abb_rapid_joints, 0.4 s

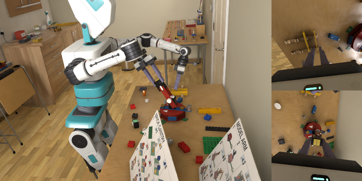R joints 109 2 -97 108 -101 94 30, 426 26 1016, 51 -13 -85, 82 -21 52, 45. L joints 87 36 -99 63 -75 90 25, 513 270 865, -27 -9 -96, 0 -100 10, 21. Torso joints 365. Base. Camera 588 -1322 1607, -20 88 -42, 98 17 -10
T_ROB_R: MoveAbsJ [109.0,2.1,-96.5,108.3,-101.3,94.3,29.5], vmax, fine, tool0;
T_ROB_R: g_MoveTo 45.3;
T_ROB_L: MoveAbsJ [86.7,36.3,-99.4,63.2,-75.5,90.5,24.6], vmax, fine, tool0;
T_ROB_L: g_MoveTo 20.9;
Set_torso [364.7];
Set_base [0.0,0.0,0.0];

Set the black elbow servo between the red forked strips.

T_ROB_R: MoveAbsJ [108.1,2.3,-97.6,107.8,-102.4,93.3,29.2], vmax, fine, tool0;
T_ROB_R: g_MoveTo 39.7;
T_ROB_L: MoveAbsJ [86.7,36.3,-99.4,63.0,-75.4,90.5,24.6], vmax, fine, tool0;
Set_base [0.0,0.1,0.0];
